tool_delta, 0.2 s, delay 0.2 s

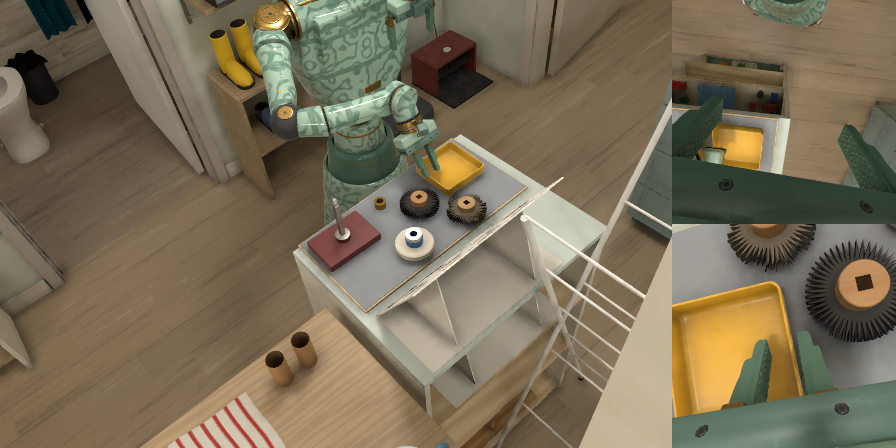R 75 1152 1131, 30 86 -41, -81 0 -59, 26. L 61 926 1414, 0 100 0, 85 0 53, 110. Base. Camera 2113, -12 76 64, 99 15 0

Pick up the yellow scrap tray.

R492505516 L500500500 B500500500
